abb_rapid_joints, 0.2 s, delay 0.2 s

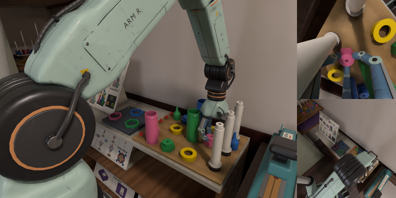R joints -7 39 100 -3 37 -100, 481 59 44, -6 -3 -100, -35 94 -1, 34, tips 0 -24 146, 21 13 146, -23 14 147. Torso joints 284. Base. Camera -22 -268 448, 52 75 -40, 81 -59 -5
MoveAbsJ [-7.2,39.2,99.6,-3.3,37.4,-100.4], vmax, fine, tool0;
g_MoveTo 33.8;
Set_thumb [0.0,-23.5,145.8];
Set_index [21.2,12.8,145.6];
Set_middle [-22.7,13.6,146.8];
Set_torso [283.7];
Set_base [0.0,0.0,0.0];

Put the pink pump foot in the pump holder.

MoveAbsJ [-7.5,30.8,99.5,-2.8,45.8,-100.8], vmax, fine, tool0;
g_MoveTo 18.8;
Set_thumb [0.0,-3.9,136.8];
Set_index [-3.5,-1.9,131.6];
Set_middle [4.2,-2.5,130.3];
Set_base [-0.1,-0.1,0.0];
